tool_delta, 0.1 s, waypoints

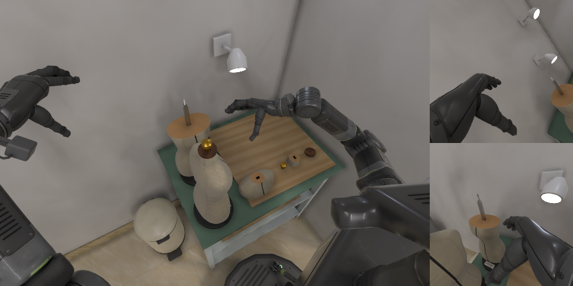R 64 566 506, -65 70 -30, -56 -17 81, 96, tips 15 -19 119, 21 113 120, 4 113 121, -12 114 118, -28 110 98. L -325 323 354, 9 82 57, -13 57 -81, 96, tips 15 12 123, 21 -106 124, 4 -106 125, -13 -107 122, -28 -104 102. Base. Camera 1640, -3 80 60, 100 3 0

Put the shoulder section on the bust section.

R384404570515473497500t500500501i500500500m500500501r500500500l500502499 L499500500500501499500i500500500m500500500 B500500500
